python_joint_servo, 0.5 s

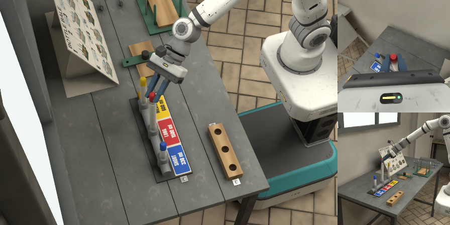R joints -2 16 112 73 25 87, 659 111 251, 62 43 -66, 56 -83 -1, 20. Torso joints 499. Base. Camera 937 976 1617, -19 -49 -85, -94 34 1
arm.servo_j([-0.035, 0.274, 1.957, 1.268, 0.437, 1.517])
arm.gripper.move(0.020)
torso.move(0.499)
base.move(0.000, 0.000, 0.000)

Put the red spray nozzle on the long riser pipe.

arm.servo_j([-0.038, 0.300, 1.975, 1.345, 0.418, 1.429])
arm.gripper.move(0.000)
